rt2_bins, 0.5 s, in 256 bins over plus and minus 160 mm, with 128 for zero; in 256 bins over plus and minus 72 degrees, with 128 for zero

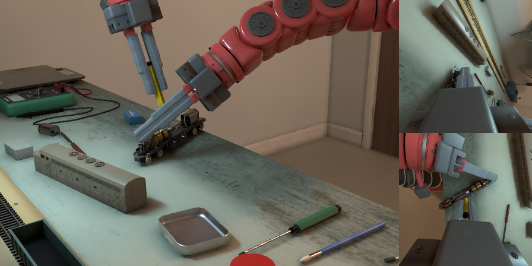R 590 -252 951, -14 26 -96, 98 -12 -18, 10. L 653 -186 899, 79 -22 -57, 44 -45 78, 0. Camera 991 447 1140, -54 -78 -32, -82 58 -3

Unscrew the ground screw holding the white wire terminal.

0 129 129 128 132 119 161 253 128 128 128 128 128 128 255
